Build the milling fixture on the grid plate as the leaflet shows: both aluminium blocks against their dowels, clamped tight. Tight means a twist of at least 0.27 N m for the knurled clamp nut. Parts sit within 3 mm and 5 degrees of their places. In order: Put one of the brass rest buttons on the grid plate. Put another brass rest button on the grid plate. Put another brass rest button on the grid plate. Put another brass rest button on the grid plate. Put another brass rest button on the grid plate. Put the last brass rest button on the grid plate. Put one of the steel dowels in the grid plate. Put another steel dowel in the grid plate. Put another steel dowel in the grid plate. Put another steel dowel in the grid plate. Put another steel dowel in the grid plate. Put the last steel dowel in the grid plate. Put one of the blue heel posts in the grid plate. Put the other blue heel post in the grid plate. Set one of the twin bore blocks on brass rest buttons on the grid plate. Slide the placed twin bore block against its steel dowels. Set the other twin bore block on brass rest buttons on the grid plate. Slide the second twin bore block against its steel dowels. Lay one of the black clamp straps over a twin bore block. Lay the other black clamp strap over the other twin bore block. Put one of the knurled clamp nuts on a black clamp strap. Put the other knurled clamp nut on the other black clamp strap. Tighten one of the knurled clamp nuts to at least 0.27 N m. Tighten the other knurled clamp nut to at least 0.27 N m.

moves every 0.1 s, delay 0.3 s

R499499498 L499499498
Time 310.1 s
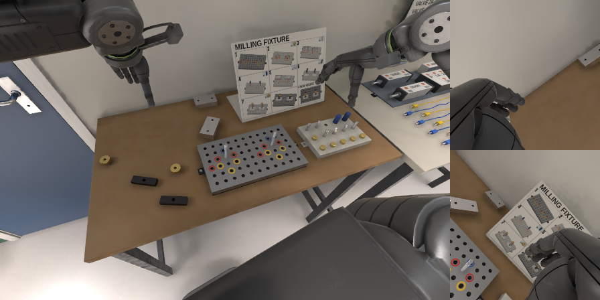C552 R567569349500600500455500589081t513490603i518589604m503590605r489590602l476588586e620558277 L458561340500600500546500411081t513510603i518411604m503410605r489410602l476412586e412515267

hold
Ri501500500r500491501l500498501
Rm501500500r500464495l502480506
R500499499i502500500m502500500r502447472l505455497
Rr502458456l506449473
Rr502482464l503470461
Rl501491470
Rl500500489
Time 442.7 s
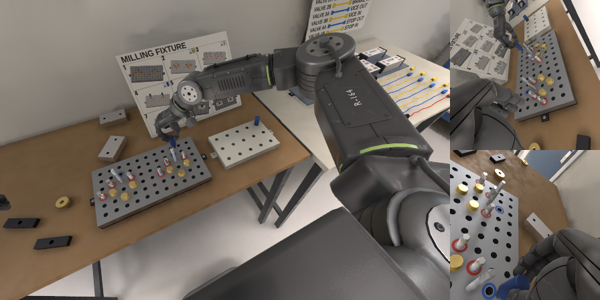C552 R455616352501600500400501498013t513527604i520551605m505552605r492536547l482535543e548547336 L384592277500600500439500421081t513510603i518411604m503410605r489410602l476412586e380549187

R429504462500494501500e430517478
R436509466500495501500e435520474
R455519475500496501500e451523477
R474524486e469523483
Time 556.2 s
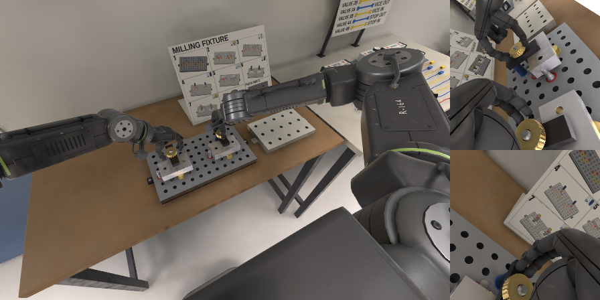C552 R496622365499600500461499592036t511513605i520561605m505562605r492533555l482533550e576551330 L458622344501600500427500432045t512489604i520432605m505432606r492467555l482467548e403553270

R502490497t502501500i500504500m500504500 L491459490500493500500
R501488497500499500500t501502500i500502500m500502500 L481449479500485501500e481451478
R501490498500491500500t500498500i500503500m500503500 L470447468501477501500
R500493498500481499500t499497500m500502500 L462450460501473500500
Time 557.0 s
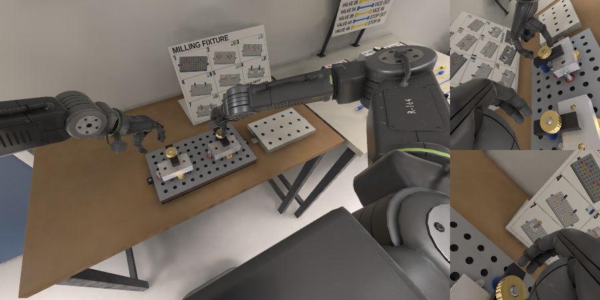C552 R497618365500600500450500587043t514512605i520568606m505568605r492533555l482533550e578549329 L448602334500600501445501416044t512489604i520432605m505432606r492466556l482467550e395535260

R501499501501477501500
hold
hold
hold
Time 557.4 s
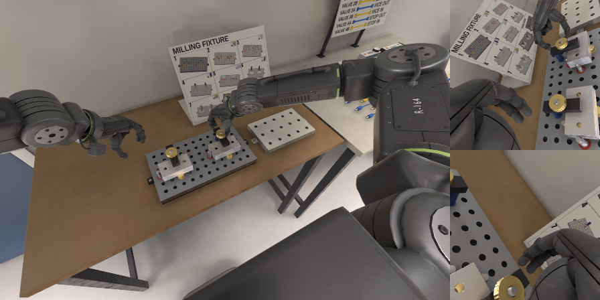C552 R497618365500600500425500567046t513510605i520568605m505568605r492533555l482533550e581548328 L442596328500600501459501409044t512489604i520432605m505432606r492466556l482467550e390527249

hold
hold
hold
hold
R499500499 L499501499
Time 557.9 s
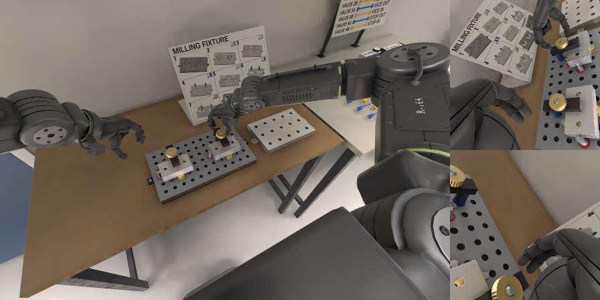C552 R497619366500600501418499558046t513510605i520568605m505568605r492533555l482533550e582547327 L441595327500600500460500408044t512489604i520432605m505432606r492466556l482467550e389527249

R499501500 L499502499
hold
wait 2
R500499498 L500499499
R502500496500499499500
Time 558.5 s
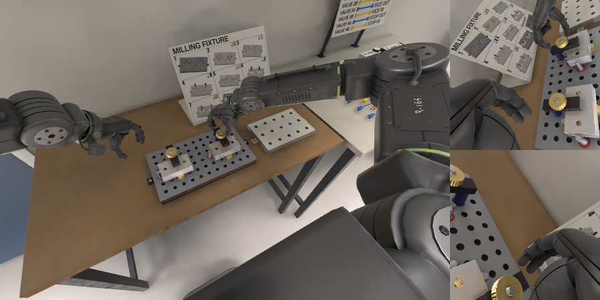C552 R497619366500600501418499558046t513510605i520568605m505568605r492533555l482533550e581547328 L441596327500600500460500408044t512489604i520432605m505432606r492466556l482467550e389527249

R504500494499499499500
R504503494
R502506496
R501509497
R500510498
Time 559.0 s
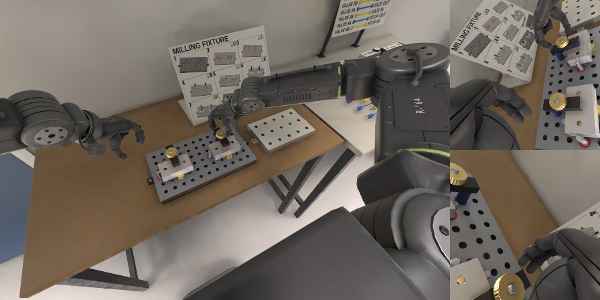C552 R497619365500600500418500557046t513510605i520568605m505568605r492533555l482533550e582547327 L441596327500600500460500408044t512489604i520432605m505432606r492466556l482467550e389527249

R500508498
hold
R500501499
hold
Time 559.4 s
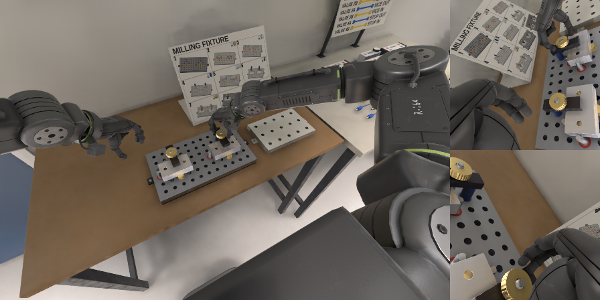C552 R498622365500600499418501557046t513510605i520568605m505568605r492533555l482533550e582548327 L441596327500600500460500408044t512489604i520432605m505432606r492466556l482467550e389527249

hold
R500500499500501500500t500506500i500494500m500494500
Rt500511500i500489500m500489500
R500500499501502500500t500512500i500488500m500488500
Rt500504499i500498499m500498499
Rt501515496i499493498m500494497r500501499l500500499
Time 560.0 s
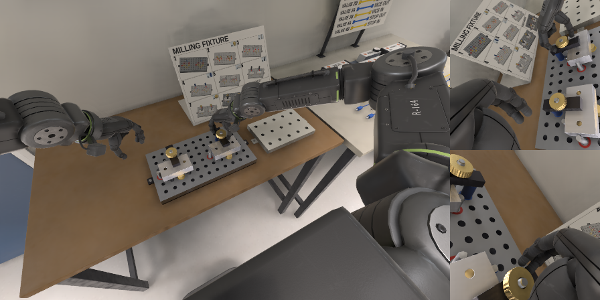C552 R498623365500600500418501557045t513510605i520568606m505568605r492533555l482533550e582549327 L441596327500600500460500408044t512489604i520432605m505432606r492466556l482467550e389527249

R500500498500500500500t503529490i498486496m500488495r500500498l501500498
Rt504536484i498481494m499483493r500500497
R499499499500501500500l501500498
R499499499500507500500t505535484i497479494m500482493r500500498l500500498
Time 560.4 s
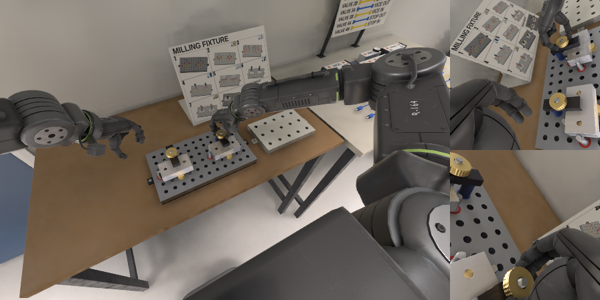C552 R498623365500600500419500558029t513519605i520560605m505560605r492534555l482533550e582549327 L441596327500600500460500408044t512489604i520432605m505432606r492466556l482467550e389527249

R499499499500513500500t505535484r500500498l500500498e495502502
R500499499500518500500m500482493r499500498l500500498
R500499499500521500500
R500499499501522500500t508536483i498481493r500500498l500500498
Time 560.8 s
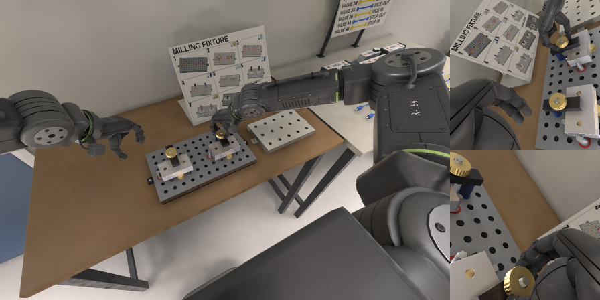C552 R498623365500600500420500560026t512521604i521559605m505559605r492534552l483533547e581549328 L441596327500600500460500408044t512489604i520432605m505432606r492466556l482467550e389527249

R500499500501523500500
R501499500501522500500t512536483m499481492r500501498l500501498
R501499500500522500500
R501499500500518500500t516536483i496483494m498480492
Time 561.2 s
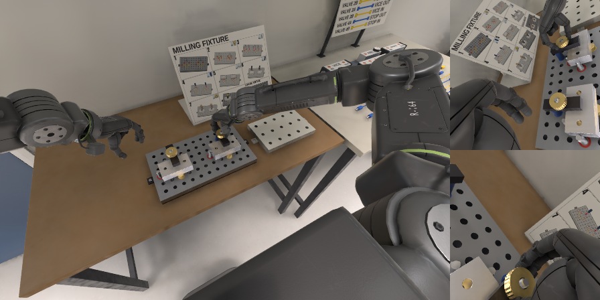C552 R498623365500600500434500575025t507521604i520558605m506559605r492533550l482533545e581550328 L441595327500600500460500408044t512489604i520432605m505432606r492466556l482467550e390527249

R501499499500514500500e492499504
R501499499500510500500t519536483m497480491r500501499l500501499
R500499499500509500500
R500499499500508499500t520535483i496481493m500483492r500501499
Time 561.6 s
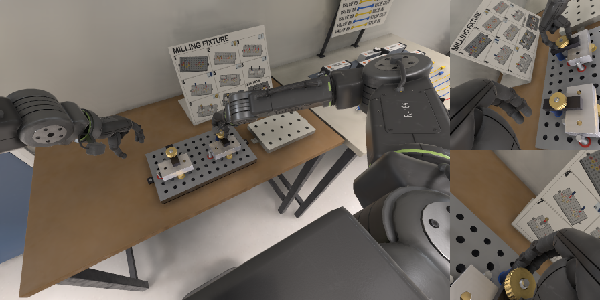C552 R498623365500600500453500588024t504521603i521556605m507560605r492534548l482534543e579552329 L441595327500600500460500408044t512489604i520432605m505432606r492466556l482467550e390527249

R500499499500500500500
Rt521536483m501484494r499501500
hold
R499499498
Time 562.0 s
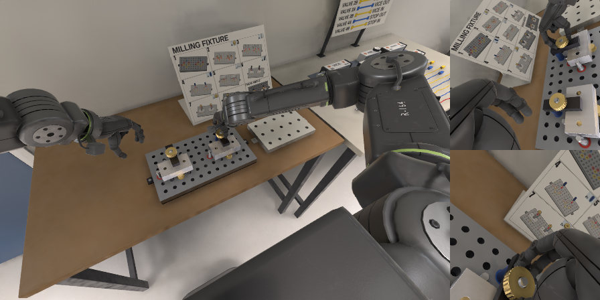C552 R498623365500600500461500592023t504522603i522558605m503557604r492535547l482535543e577552329 L441595327500600500460500408044t512489604i520432605m505432606r492466556l482467550e389527249

Rt520536482i495479492
Rt518535483m501485493
Rt511518495i497490497m500493497
Rt500499500i500501500m499500500
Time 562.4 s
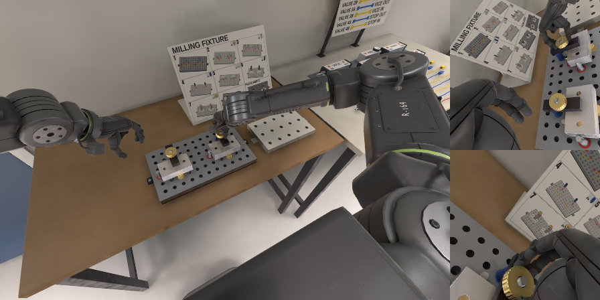C552 R498623365499600500459500591023t506521604i522558605m504557605r491536547l482535542e578552329 L441595327500600500460500408044t512489604i520432605m505432606r492466556l482467550e389527249

Rm499501500
Rt501499500i500502500m500501500
Rt502499500i500502500m500501500
Rt502498500i500503500m500503500
Rt505491500i499508500m501509500r500500502l500499501
Rt506491500i498507500m501510500r500499503l500498504
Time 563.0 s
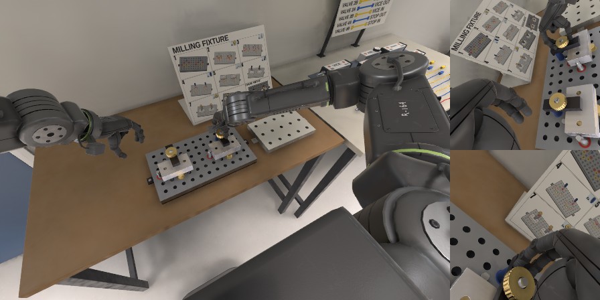C552 R498623365500600500460500591028t504519604i523560605m503559605r491536547l482535542e578552329 L441595327500600500460500408044t512489604i520432605m505432606r492466556l482467550e389527249

Rt505494501i498504500m501505500r500498506l500499503
Rt503499501i498501500m501500500l501499505
R501489499r500500503
R501474499500499500500r500500502l501500503
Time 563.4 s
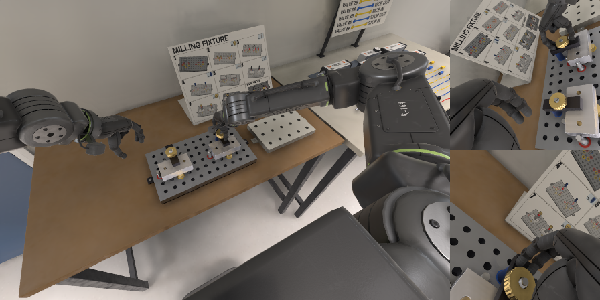C552 R498623365500600500460500592043t509512604i522567605m504568605r491536549l481534544e578552329 L441595327500600500460500408044t512489604i520432605m505432606r492466556l482467550e389527249

R510460500500491500500t501501500
R524452502500479499500r500500501l500500501
R539451504500469499500r500500501
R549453506500463500500
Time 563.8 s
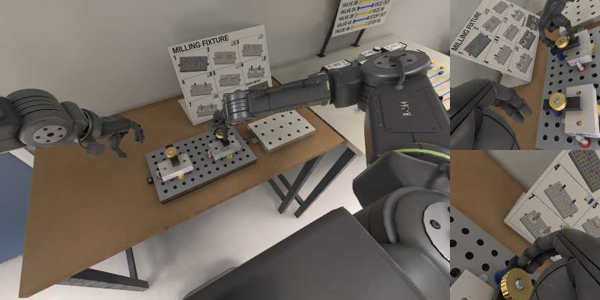C552 R498620365500600500460500592045t512510605i520568605m505568605r491534554l482533549e578551329 L441595327500600500460500408044t512489604i520432605m505432606r492466556l482467550e389527249

R552458506500463500500
R548463506500466501500
R536473505500474501500
R520483502
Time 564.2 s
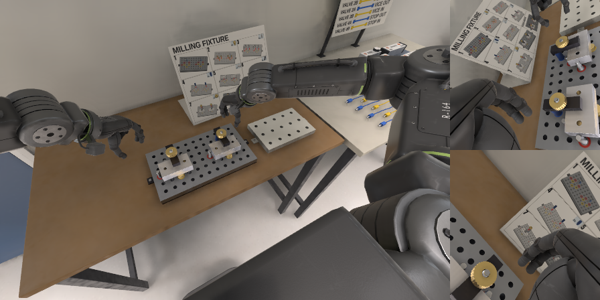C552 R508605366501600500437501577044t513511605i520568605m505568605r491534555l482533550e592546321 L441595327500600500460500408044t512489604i520432605m505432606r492466556l482467550e389527249

R508492500500493500500
R502497499
hold
hold
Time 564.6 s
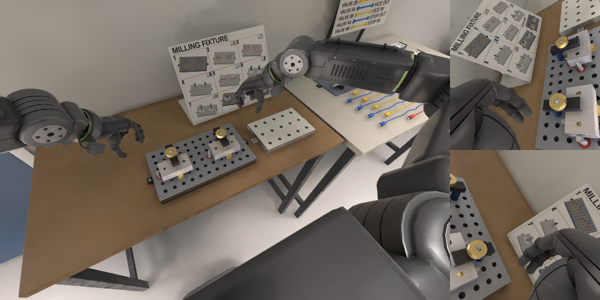C552 R520596368500600500416500554044t513511605i520568605m505568605r491534555l482533550e601546313 L441595327500600500460500408044t512489604i520432605m505432606r492466556l482467550e389527249

hold
hold
hold
hold
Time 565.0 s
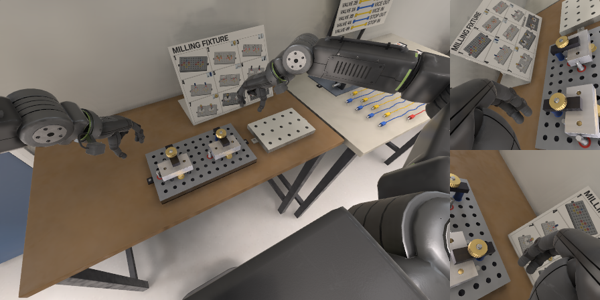C552 R521595368500600500415500552044t513511605i520568605m505568605r491534555l482533550e601546313 L441595327500600500460500408044t512489604i520432605m505432606r492466556l482467550e389527249

hold
hold
hold
hold
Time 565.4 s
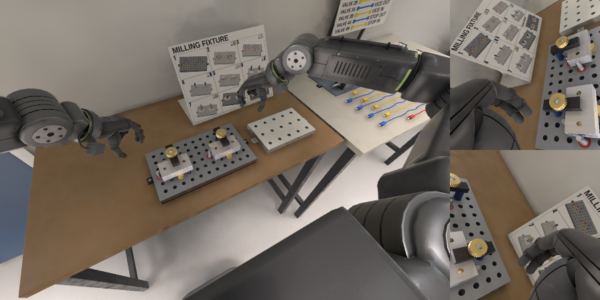C552 R521595368500600500415500552044t513511605i520568605m505568605r491534555l482533550e601546313 L441595327500600500460500408044t512489604i520432605m505432606r492466556l482467550e389527249

hold
hold
hold
hold
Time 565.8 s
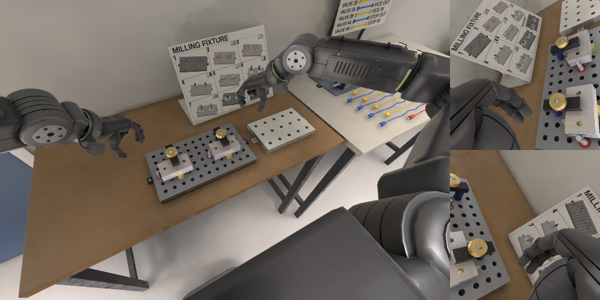C552 R521595368500600500415500552044t513511605i520568605m505568605r491534555l482533550e601546313 L441595327500600500460500408044t512489604i520432605m505432606r492466556l482467550e389527249

done
